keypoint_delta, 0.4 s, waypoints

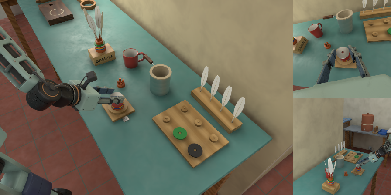R -123 603 535, 53 63 56, 72 0 -69, 48. Base. Camera 693, 0 75 66, 100 0 0

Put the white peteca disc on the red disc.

R501503500503501496496501502 B500500500
